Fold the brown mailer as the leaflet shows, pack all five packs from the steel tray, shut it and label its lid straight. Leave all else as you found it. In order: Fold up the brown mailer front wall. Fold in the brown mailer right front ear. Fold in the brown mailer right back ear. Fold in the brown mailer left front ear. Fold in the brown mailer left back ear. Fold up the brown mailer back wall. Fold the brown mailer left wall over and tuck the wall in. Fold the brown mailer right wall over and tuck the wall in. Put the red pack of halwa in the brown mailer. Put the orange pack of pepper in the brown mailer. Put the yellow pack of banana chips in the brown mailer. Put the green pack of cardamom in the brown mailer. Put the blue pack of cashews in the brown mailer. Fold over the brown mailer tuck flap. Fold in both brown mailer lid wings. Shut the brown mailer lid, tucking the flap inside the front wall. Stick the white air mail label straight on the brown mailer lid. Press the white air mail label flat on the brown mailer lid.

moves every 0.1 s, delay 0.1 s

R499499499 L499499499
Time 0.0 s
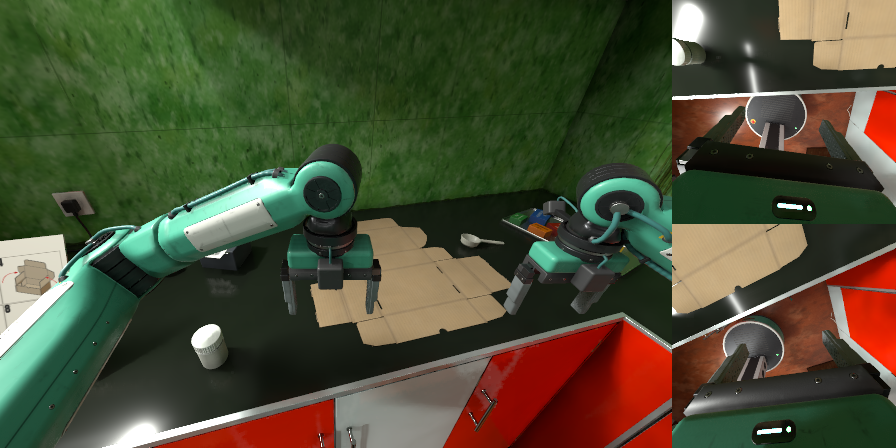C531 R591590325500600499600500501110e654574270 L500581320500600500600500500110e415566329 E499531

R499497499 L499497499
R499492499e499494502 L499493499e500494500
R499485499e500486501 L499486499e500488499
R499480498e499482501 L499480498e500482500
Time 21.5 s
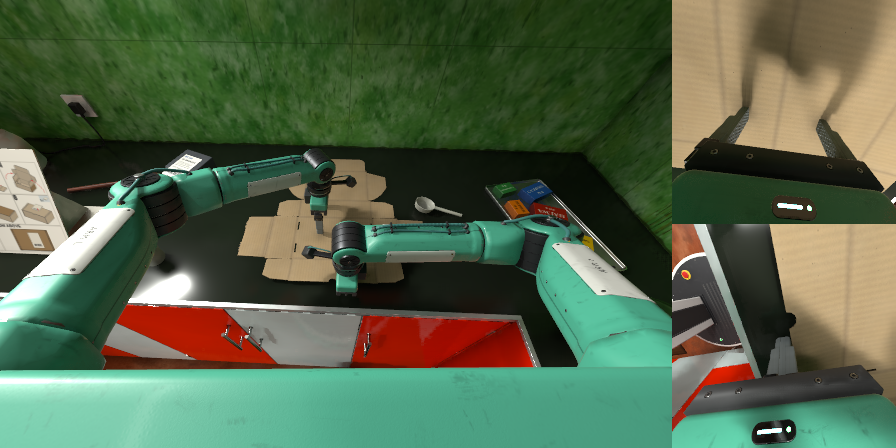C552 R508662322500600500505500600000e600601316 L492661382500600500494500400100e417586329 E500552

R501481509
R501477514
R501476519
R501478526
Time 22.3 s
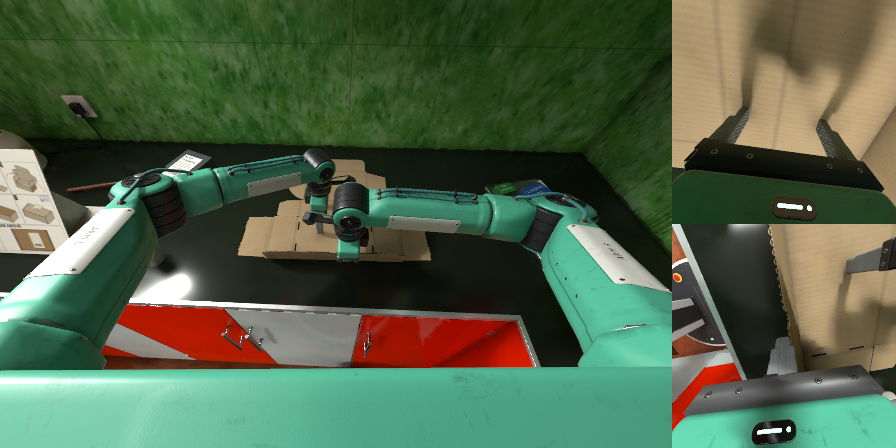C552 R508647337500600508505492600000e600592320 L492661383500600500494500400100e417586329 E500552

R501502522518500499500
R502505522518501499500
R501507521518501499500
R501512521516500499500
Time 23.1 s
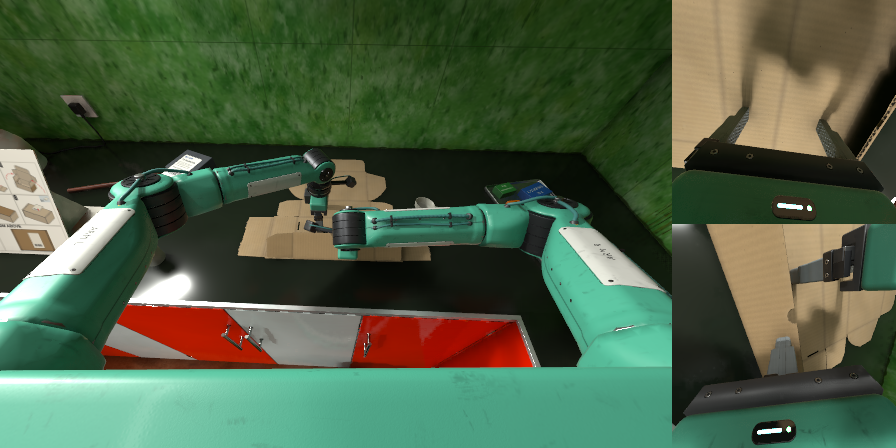C552 R509654355502588547504453588000e600594321 L491662383500600500494500400099e417586330 E500552

hold
R501511506
hold
R501509505
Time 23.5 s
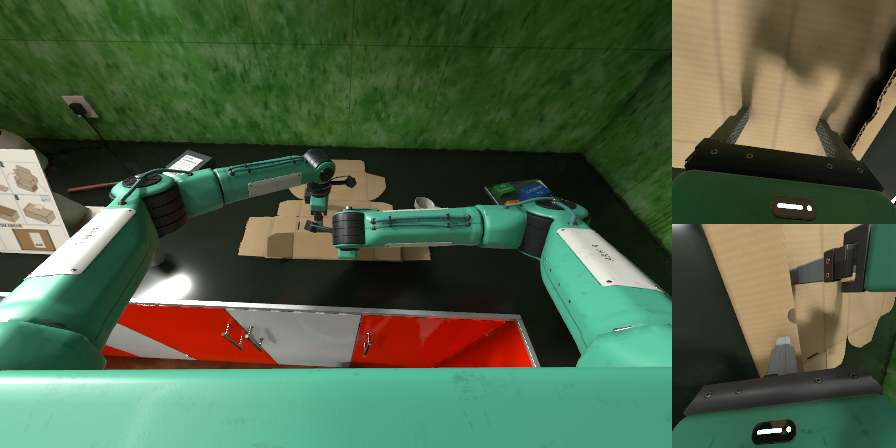C552 R509655356502588547504453588000e599594321 L492661383500600500494500400100e417586330 E500552

R501505504
R501490498
R501472492e503485505
R502458488499500501500
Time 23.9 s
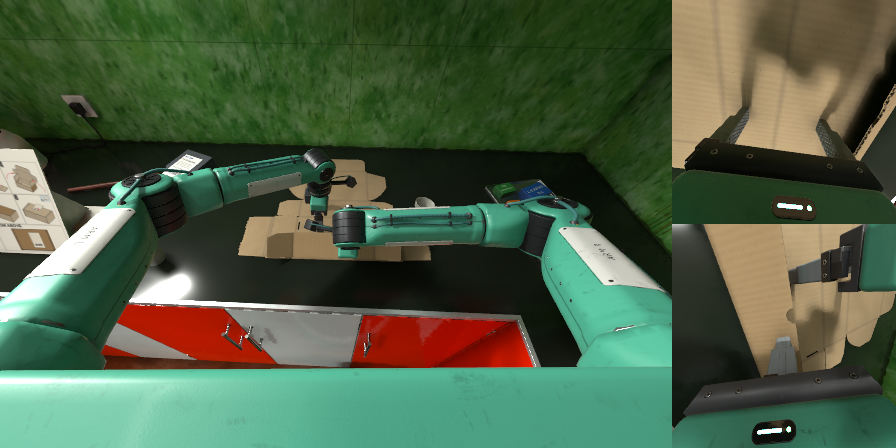C552 R510650353502588547504453588000e600591321 L492661382500600500494500400100e417586329 E500552

R506456482497500501500
R520471476490499504500
R534488472484498506500
R542496469481498508500
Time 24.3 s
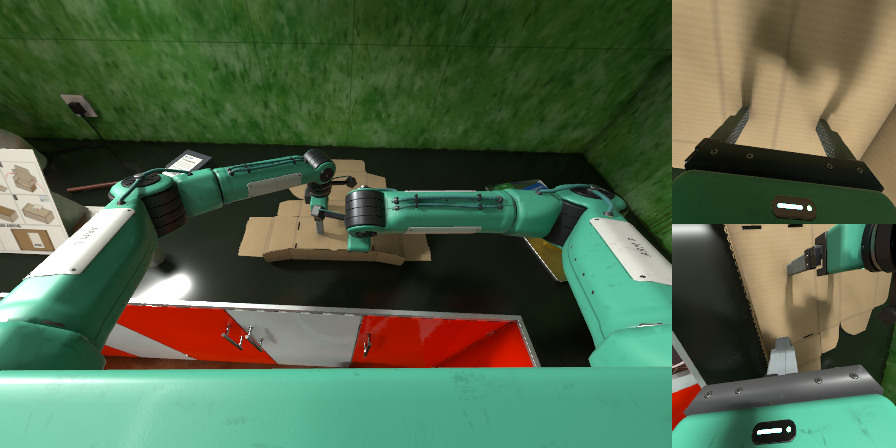C552 R518637344497594534505466594000e612585317 L492661382500600500494500400100e417586329 E500552

R543499468479498508500
R543500469479498508500
R539500471481499507500
R524499482488499505500
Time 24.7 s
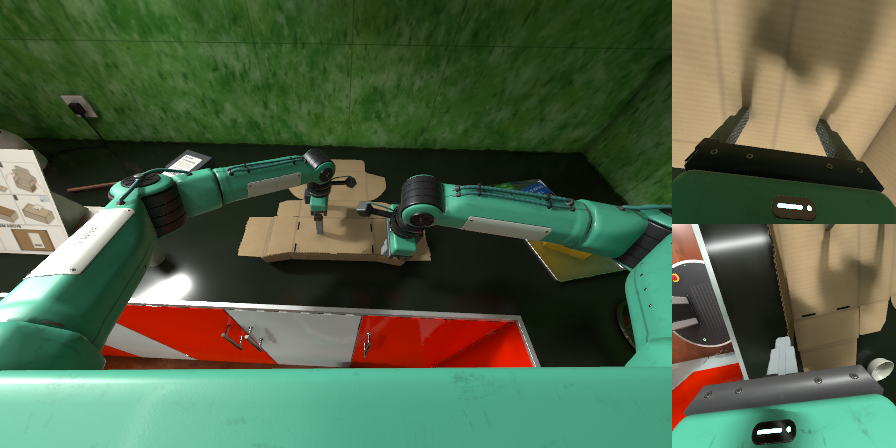C552 R534637332486599509505492600000e629583305 L492661382500600500494500400100e416586329 E500552

R507499494
hold
R499500499499500499500
hold
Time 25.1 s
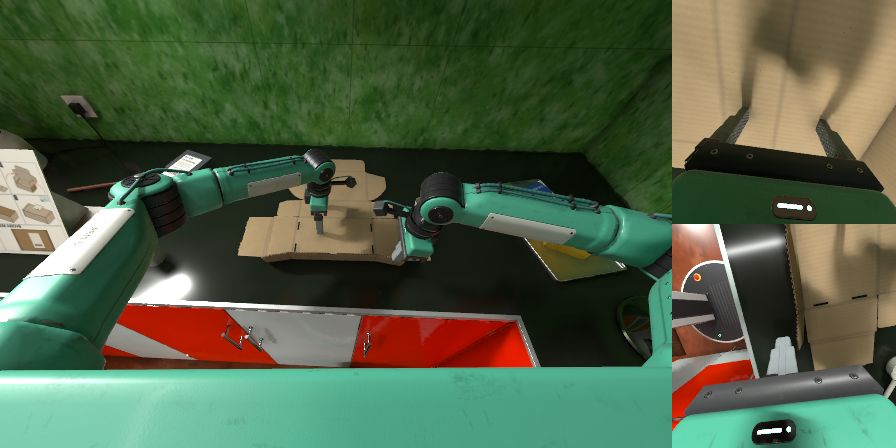C552 R538637329483598501505499600000e635582298 L492661382500600500494500400100e417586329 E500552

R500503499
R500518500e500505499
R500533500e499512497
R501539500e497515496
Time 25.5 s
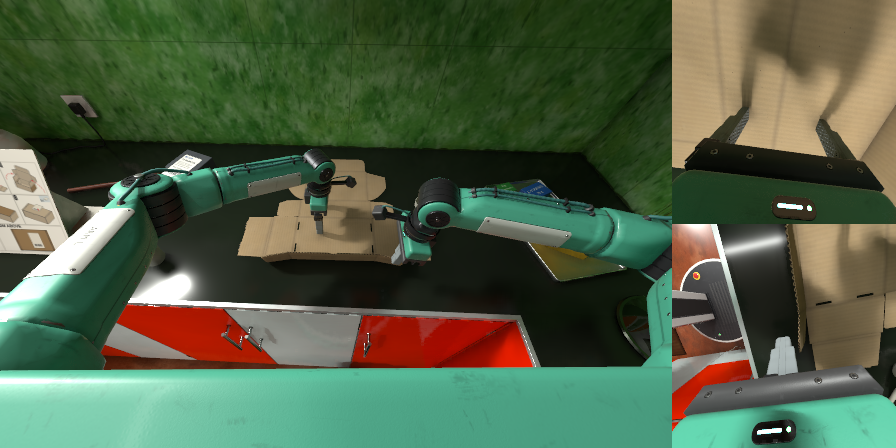C552 R538644329483599501505500600000e635584298 L492661382500600500494500400100e417586329 E500552

R502538502
R505529509
R509519518
R509509525
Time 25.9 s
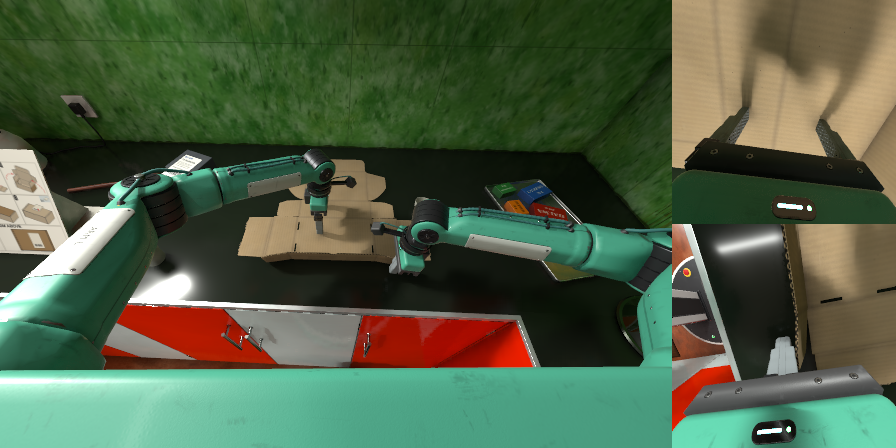C552 R541658333483598501505500600000e634589296 L491661382500600500494500400100e416586329 E500552

R506502530
R498499532
R490499531
R481499527
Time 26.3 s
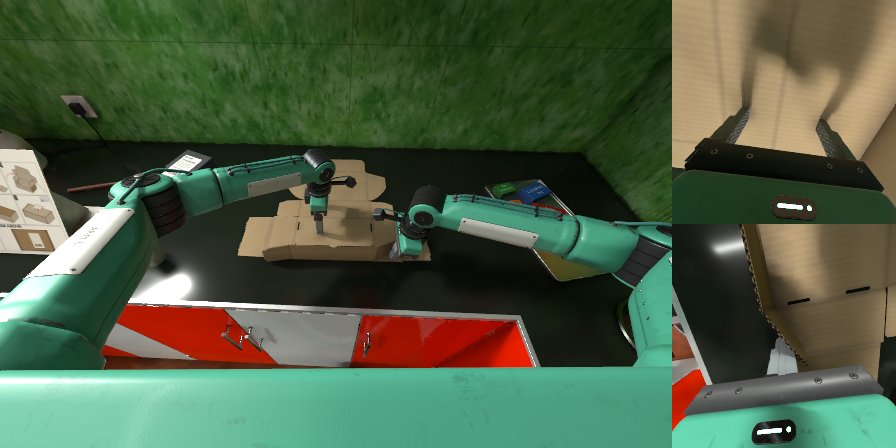C552 R540659347483598501505500600000e630589301 L491661382500600500494500400100e416586329 E500552

R474499521
R469499513
R467499506e474503519
R467500496
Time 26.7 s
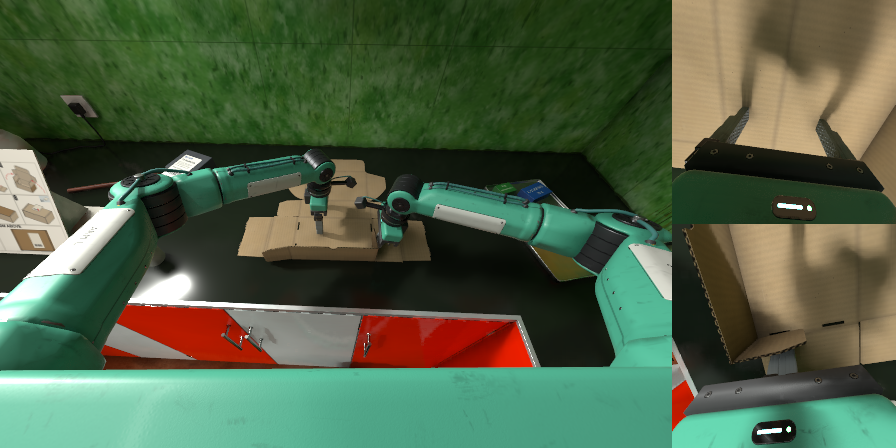C552 R530659353483599501504500600000e621591308 L492661382500600500494500400100e416586329 E500552

R469500489
R476499485
R484498488
R490491503
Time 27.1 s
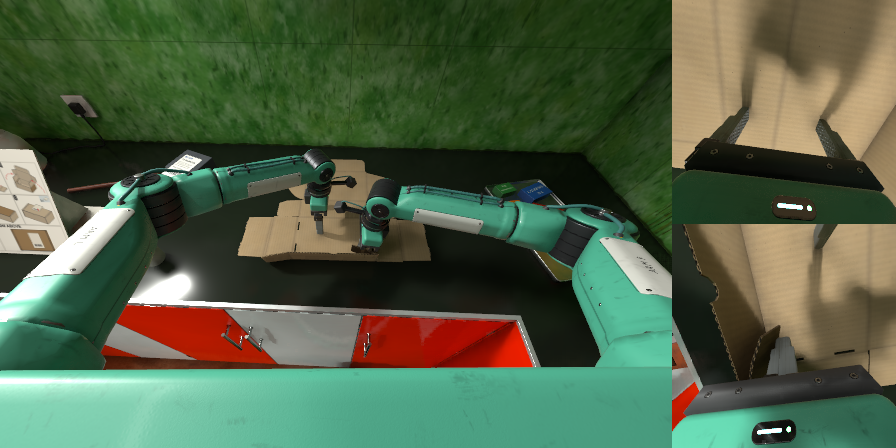C552 R518658348483599501505500600000e613593313 L492661382500600500494500400100e417586329 E500552

R494480519
R498465522
R503456517500501500500
R510459517499509500500
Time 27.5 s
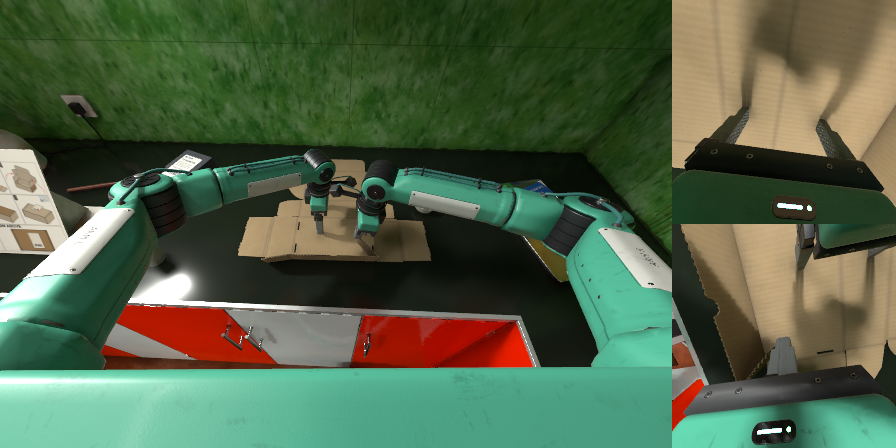C552 R517645356483599501505500600000e611587317 L492661382500600500494500400100e417586329 E500552

R518469521498519499500e505481504
R526485525497529497500
R531498526496536497500
R532504526497539497500
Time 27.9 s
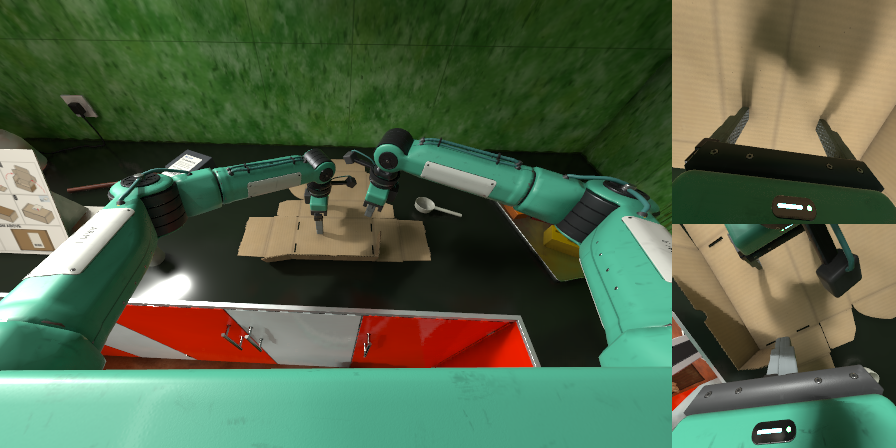C552 R528637367487599503545503589000e614582317 L492661382500600500494500400100e417586329 E500552

R533505527497540497500
R532505526497539497500
R532504526497539497500
R533505526496539496500e497497503
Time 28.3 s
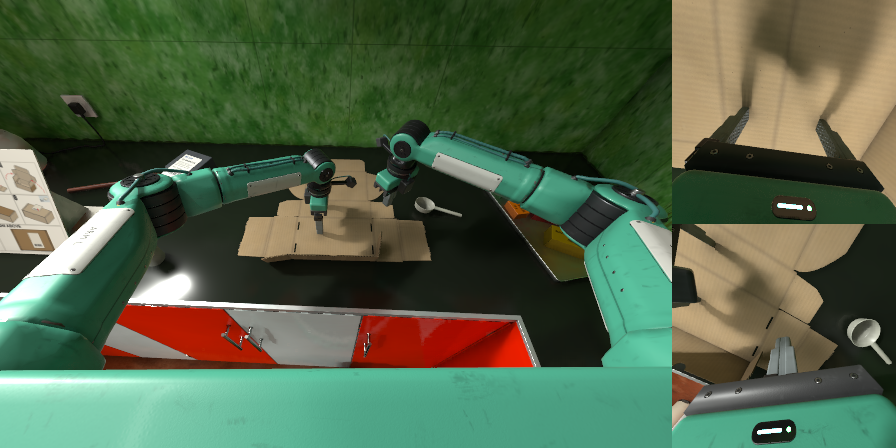C552 R542639379494600504588503547000e615583315 L492661382500600500494500400100e416586329 E500552

R532509525496538497500
R526520522498532497500
R519533516499524497500
R510542508499513499500
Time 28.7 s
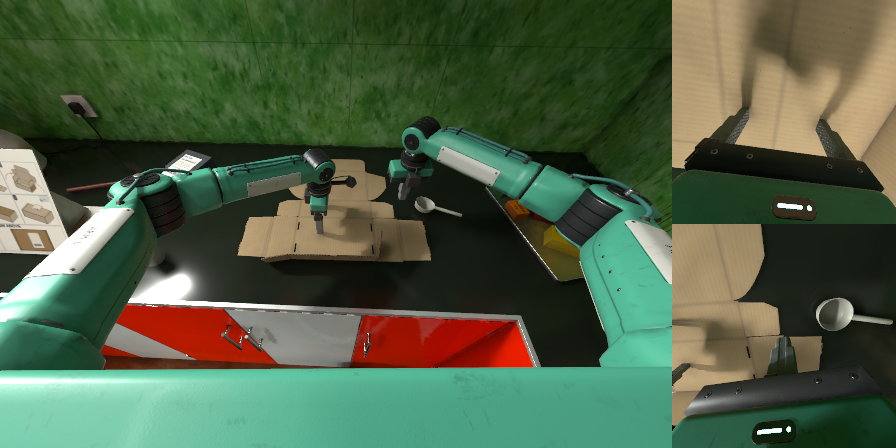C552 R554648388500600500600500499000e613585316 L492661382500600500494500400100e416586329 E500552

R503545502
R499535499
R499521499
R499509500
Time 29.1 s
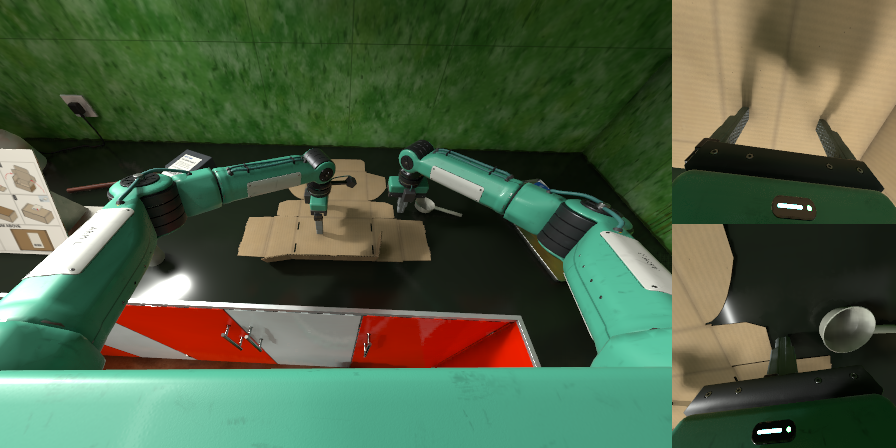C552 R555663389500600500600500496000e610592315 L492661382500600500494500400100e416586329 E500552

hold
hold
R493501500
R487500500e490499506
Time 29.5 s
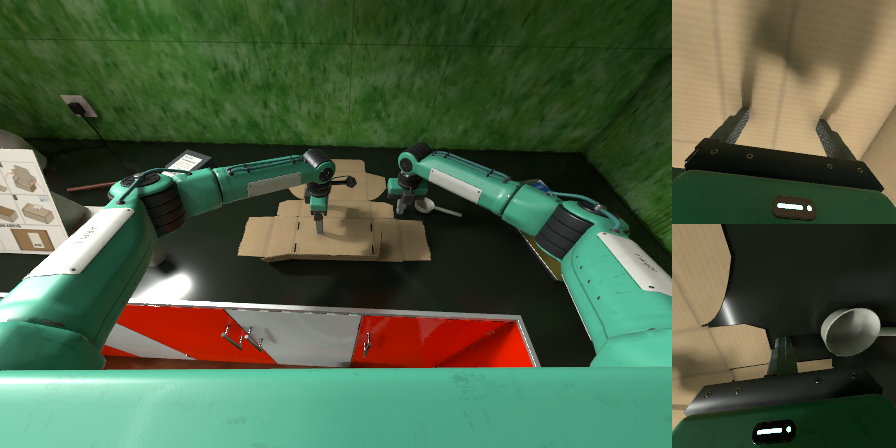C552 R554663389500600500600500496000e609592316 L491661382500600500494500400100e416586329 E500552

R485500500e490499506
R489500500
R491497500
R491493500
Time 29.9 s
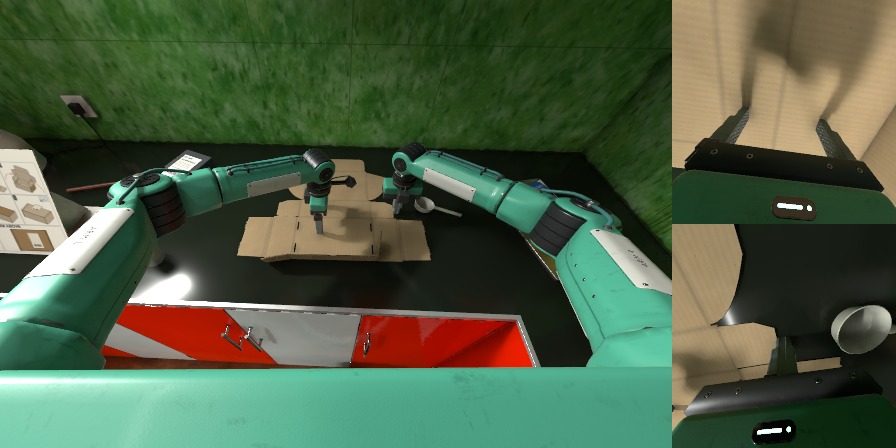C552 R551663390501600500600499495000e607592317 L491661382500600500494500400100e416586329 E500552

R490486499
R487480499
R483477499
R480478499
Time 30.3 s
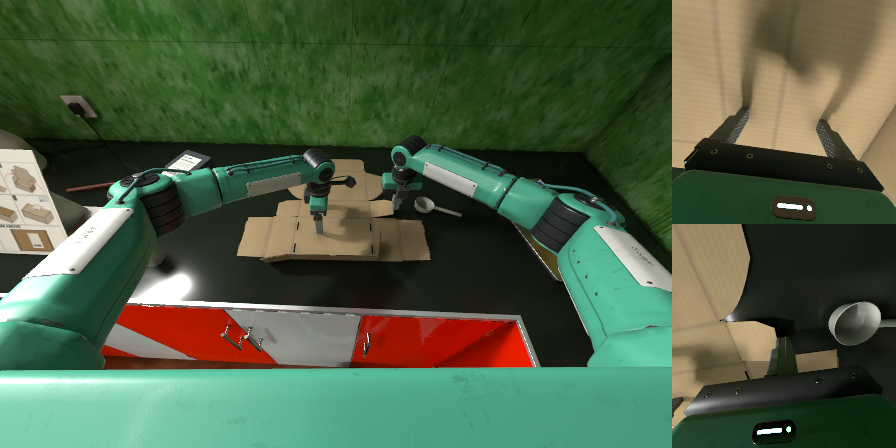C552 R549656390502600500600498495000e607589318 L491661382500600500494500400101e416586329 E500552

R484487499
R492499499
R507510498
R518517498
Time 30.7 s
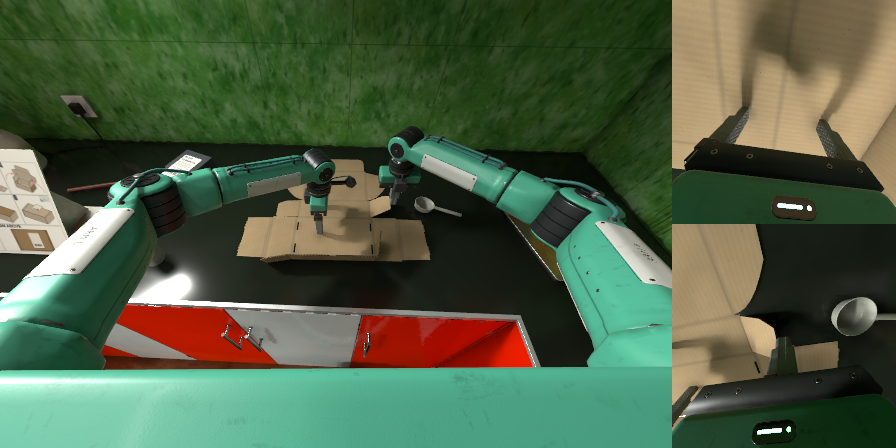C552 R549654390501600500600499496000e607588318 L492661382500600500494500400101e416586329 E500552

R515523498
R507524499e498507498
R501516499
hold
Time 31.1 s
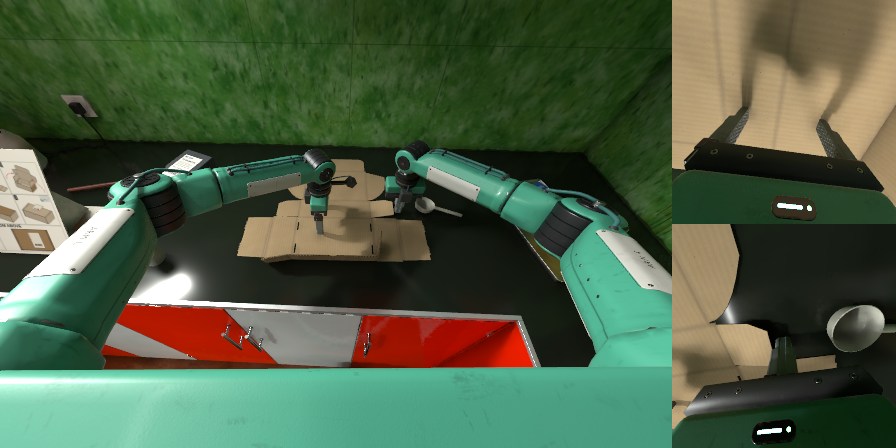C552 R553663389500600500600500496000e609591316 L492661382500600500494500400101e416586329 E500552

hold
hold
R495499501
R490498502
R488489502
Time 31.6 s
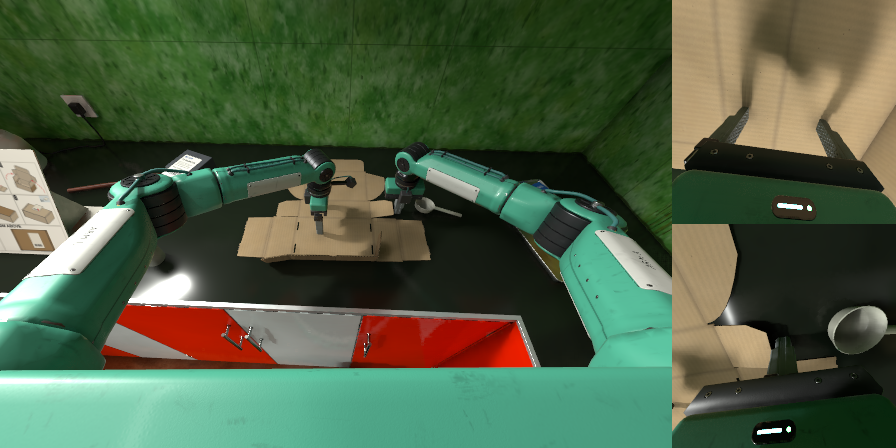C552 R551663390500600500600500496000e607592317 L491661382500600500494500400101e416586329 E500552

R488480501
R481475501
R475476501
R468479501501500502500
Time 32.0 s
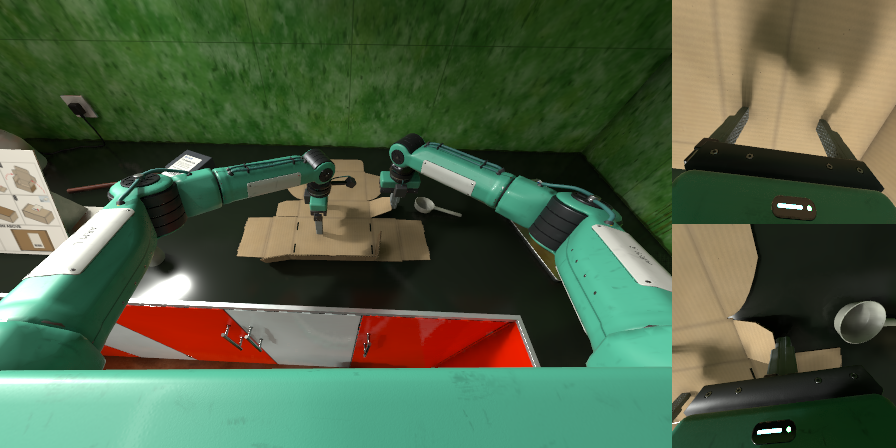C552 R546654390500600500600500496000e604588320 L491661382500600500494500400101e416586329 E500552

R464485501501500504500
R462493500500500508500
R463501500500500510500e484506504
R467511500500500509500
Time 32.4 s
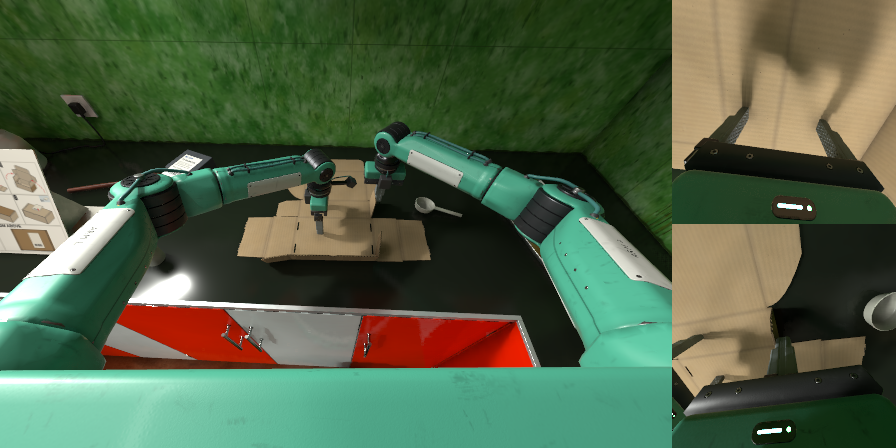C552 R533649391493600500600507496000e600589322 L492661382500600500494500400101e417586329 E500552

R470519500500500507500
R478523500500500504500
R484521500
R492512500
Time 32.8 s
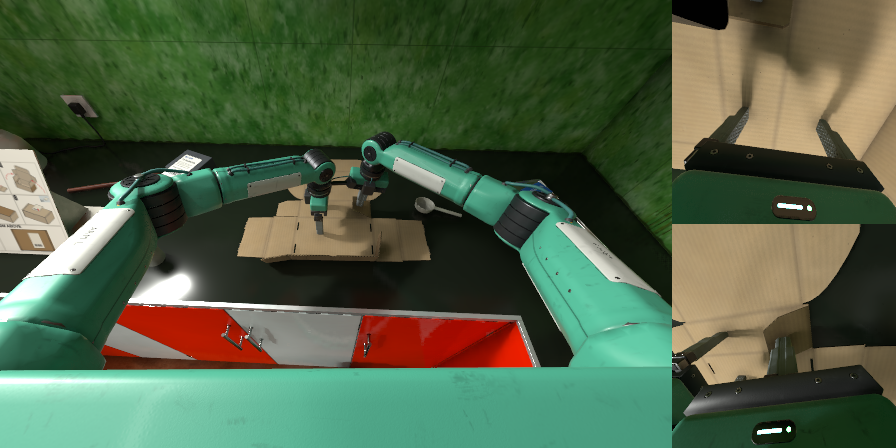C552 R519658391483599500598517496000e591595323 L492661382500600500494500400101e417586329 E500552

R498501499 L499504498
R505484499 L499487498
R509468499 L499466499500499500500
R511458498e514481503 L499452501e494475506
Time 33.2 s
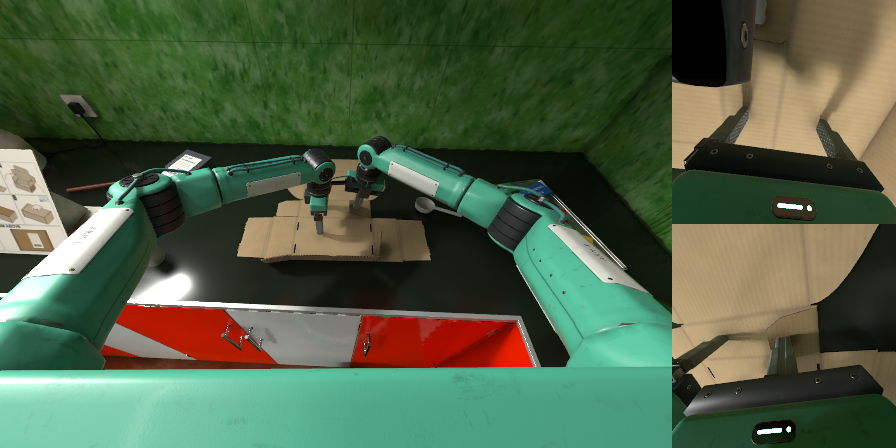C552 R519655390483599500598517496000e593592322 L491657381500600500494500400101e415583329 E500552

R510456496501498500500e513480503 L498451498500499500500
R506466491501489499500e509484502 L493458488500499499500
R500479486501479498517 L487469478500499498478
R493490481502471497500 L480484468500500497500
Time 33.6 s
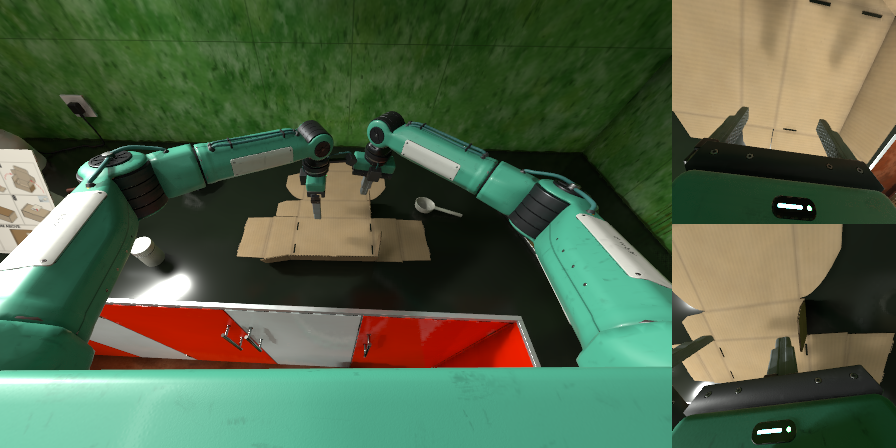C552 R522639388484599500598516508000e598585323 L489638378501600500496500400101e406573329 E500552

R490497477503466497538 L477494461500500496462
R489500476503465496500 L476500457499500496500
R490501476503465496521 L476500457499500496480
R490501476503465497500e496496503 L476501457499500496500
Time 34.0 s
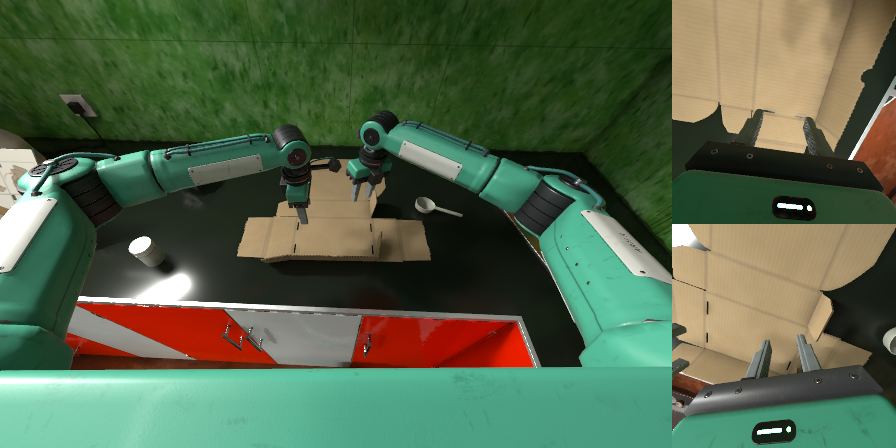C552 R519638379490599497582510556048e599584323 L479635362507600501496501400049e388575320 E500552

R490501477503465497521e497494503 L477500457499500496480
R490501477503464496500 L477500457499500496500
R489501476502465496521 L477501458499500496481
R489500476502465496500 L477500458499500496500e465498469
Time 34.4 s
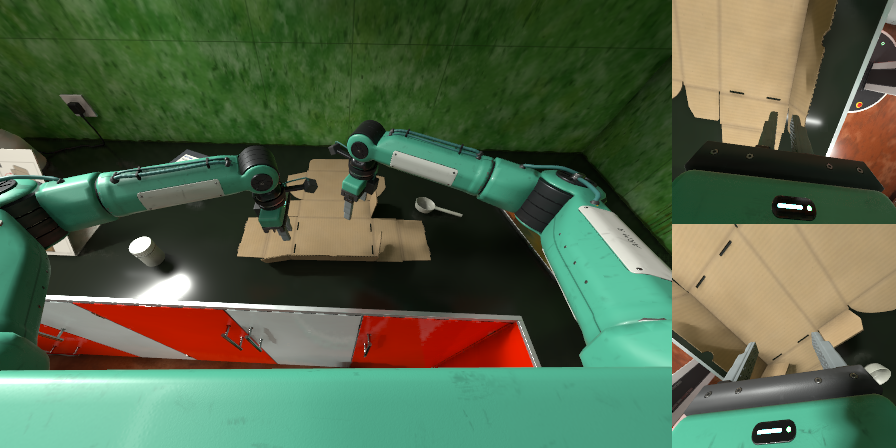C552 R514638369496600498541503591090e597582325 L468635344513599500496501400009e372576308 E500552

R491500478503467497500 L478500460500500496500e471496470
R496500486502480498500 L487500475
R500500495 L497500491
hold
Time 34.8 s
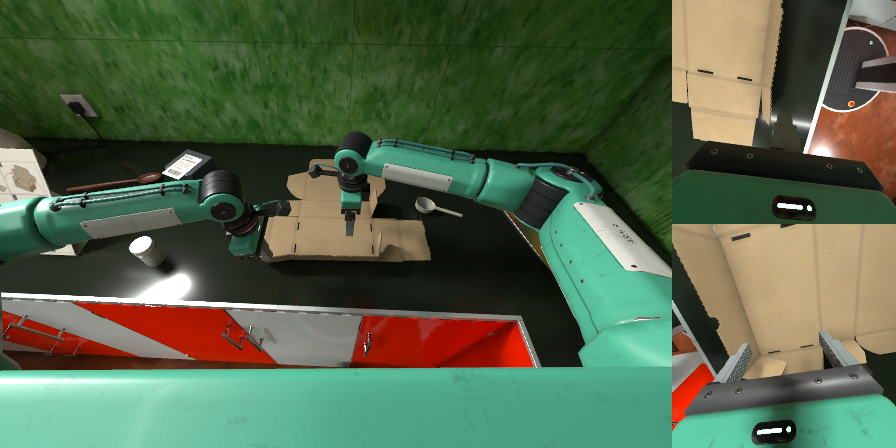C552 R511638362501600501504499600100e597581326 L461636331518598501497501400000e364575300 E500552

hold
hold
hold
L500499497
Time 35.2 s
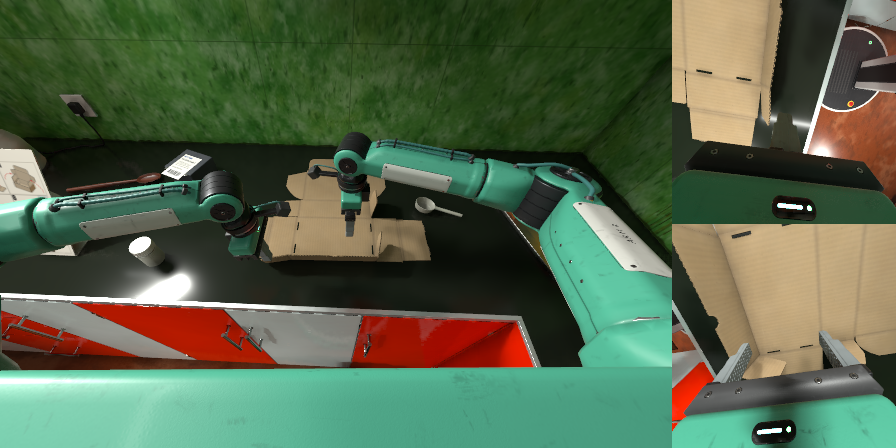C552 R511639362501600500504500600100e597581325 L461636331517598500497501400000e363575300 E500552

R501499498 L501499498
hold
hold
hold
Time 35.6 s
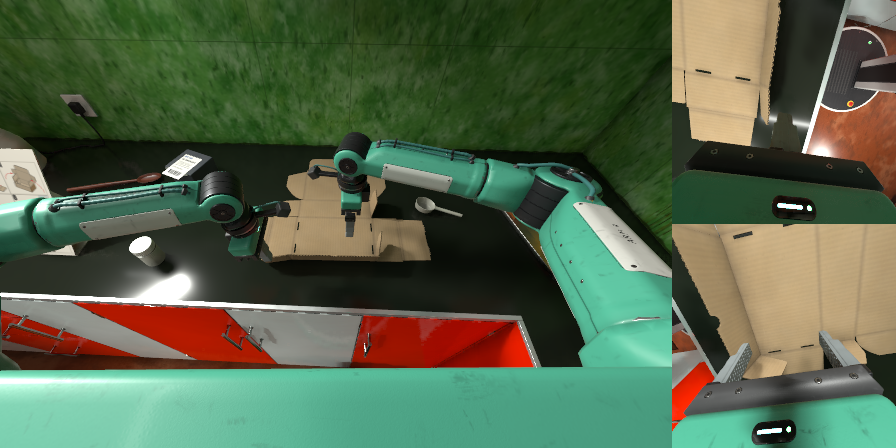C552 R511639362501600500504500600100e597581325 L461636331517598500497501400000e363575300 E500552

R501518499
R501537500
R501544501
R502541501 L501499499
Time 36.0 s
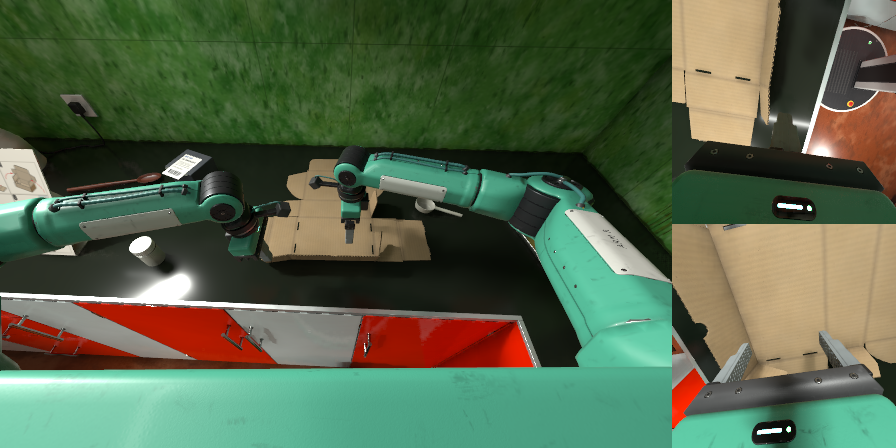C552 R511652362501600500504500600100e595587324 L461636331517598500497501400000e363575300 E500552

R501532500e496514496
R500521499e496506499
R501515499e497506499
R501512499
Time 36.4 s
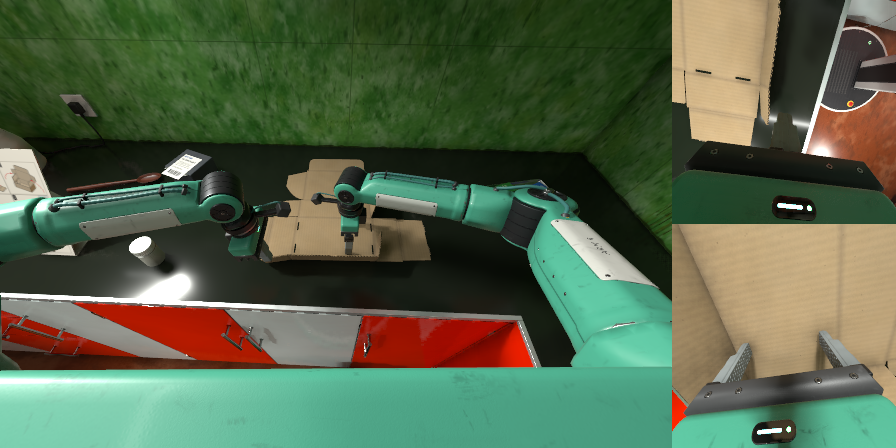C552 R511662362500600500504500600100e594591323 L461636331517598500497501400000e363575300 E500552

R501510499
hold
hold
R501509500 L499517501
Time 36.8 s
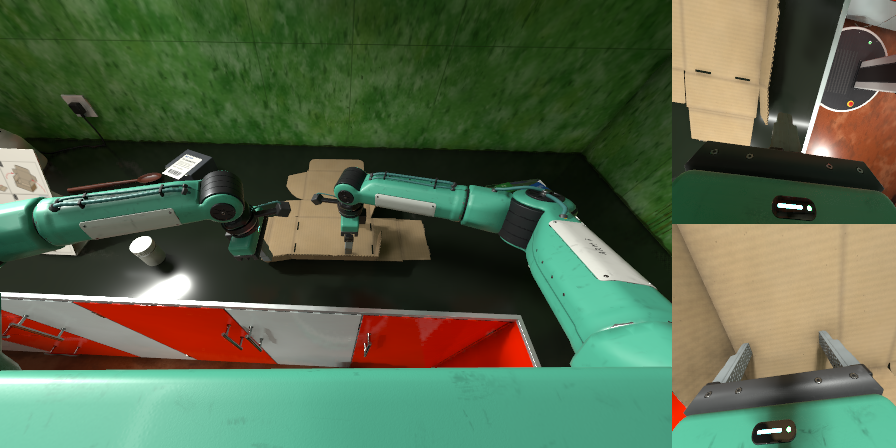C552 R511662363500600499504500600100e594592324 L461636332517598500497501400000e363575301 E500552

R501508500 L498534502
L498540503
L498537505
L495530511
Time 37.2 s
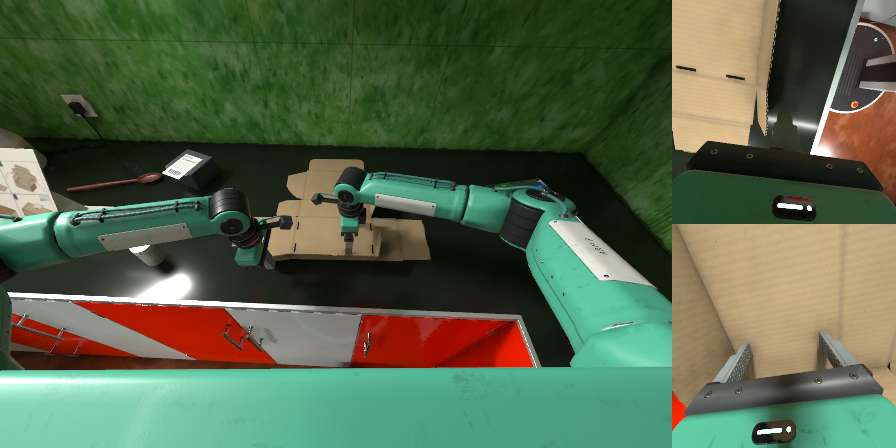C552 R511662363500600499504501600100e594592324 L460652333517598500497500400000e365582300 E500552

L491520520500500500500
L492509527
L496502532e507496510
L503499532
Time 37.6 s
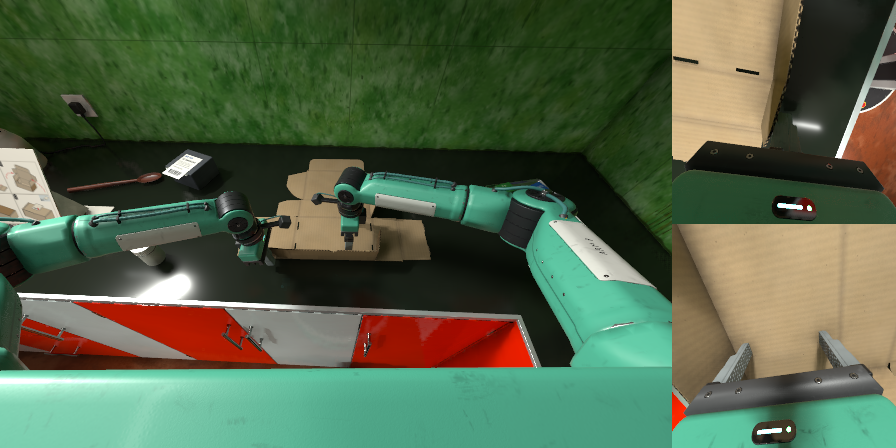C552 R511662363500600499504501600100e594592324 L457657344518598499497500400000e367583302 E500552

L511499531
L520499525
L527498520
L532499512
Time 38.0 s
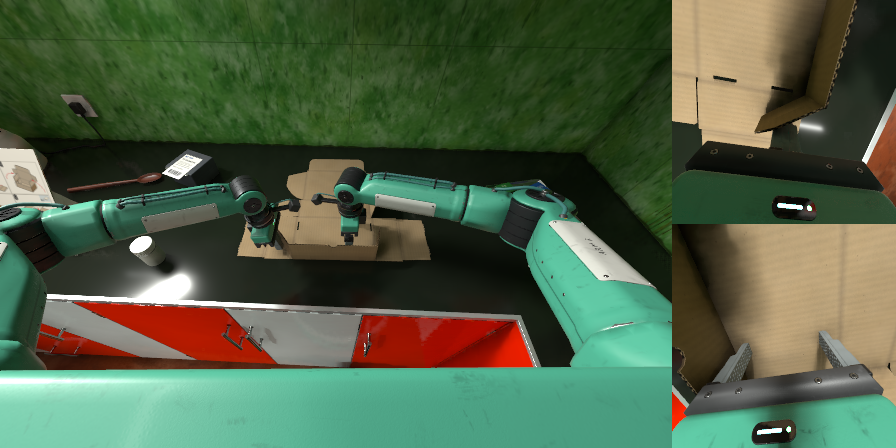C552 R511663363500600499504501600100e594592324 L465657355518598499497500400000e376585310 E500552

L533500505
L532500495
L530499488e518504511
L523499484e513502508
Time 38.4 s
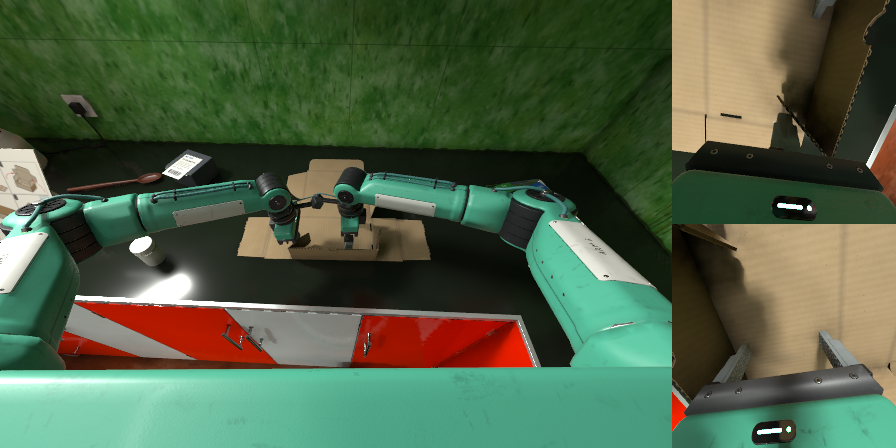C552 R511663363500600499504501600100e594592323 L479657354517599499497500400000e385587316 E500552

L515498487
L510492503
L507482519
L503467523
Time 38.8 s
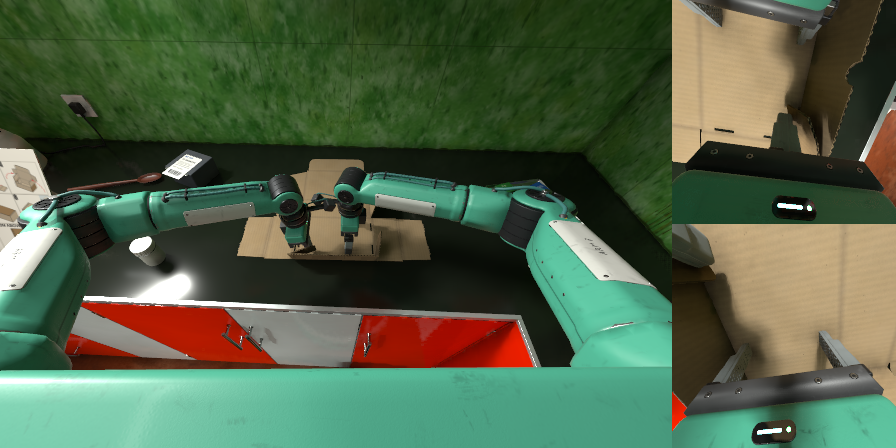C552 R511662363500600499504501600100e594592324 L484653355517598500497500400000e389586319 E500552

L499456519500499500500
R501508500501500500500 L491458519499491501500
L483469522498482502500e495482502
L476484526498471502500e495488500
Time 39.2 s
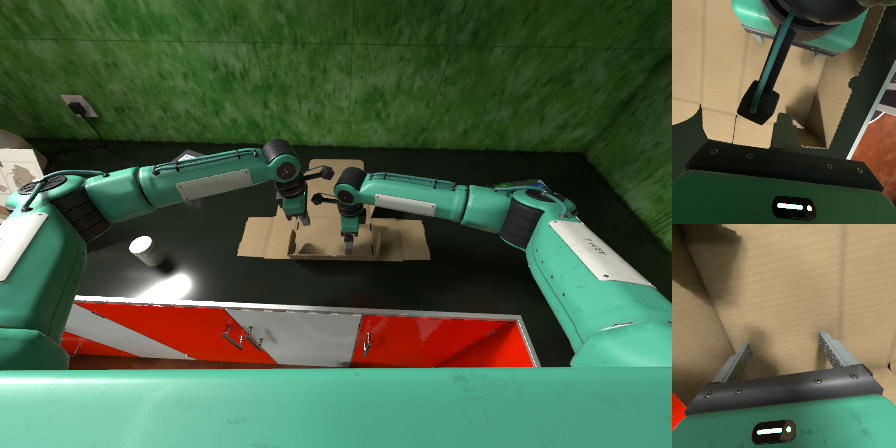C552 R511663363500600499504501600100e594592323 L480636364516599501511499401000e388577321 E500552

L471498528497464503500e495496498
L468504529497461503500e496499498
L468505529497460504500
L468505528497460504500
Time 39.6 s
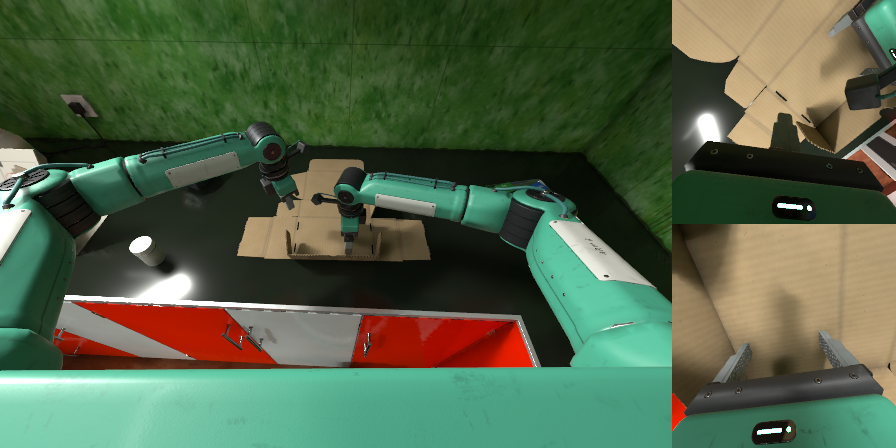C552 R511662363500600499504501600100e594592323 L469636376511599503558496419000e386576320 E500552

L469505528497461504500
L469506528497461504500
L470509528497462503500e508500505
L474520523498468503500
